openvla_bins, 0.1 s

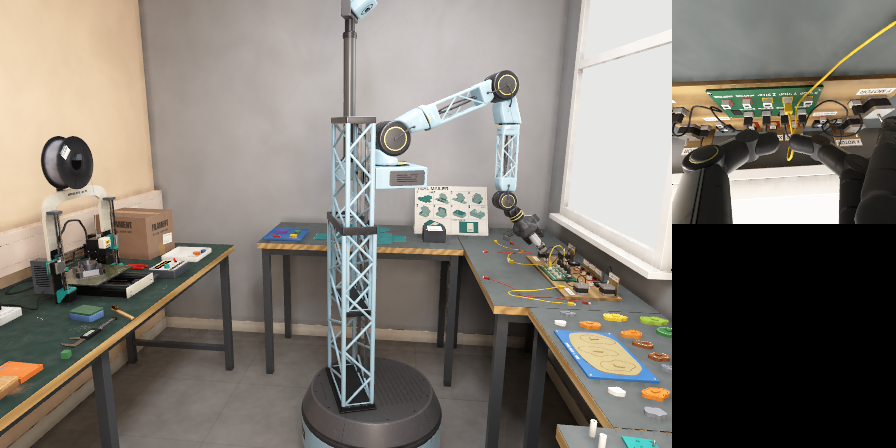R 887 109 1965, 65 75 12, 17 -29 94, 11, tips 0 -18 158, 30 123 158, 0 16 160, -30 121 160. Base. Camera 635, 0 -98 -21

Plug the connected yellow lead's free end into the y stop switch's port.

121 125 143 145 135 148 24 128 128 128 128 128 128 128 128 128 128 129 127 128 128 128
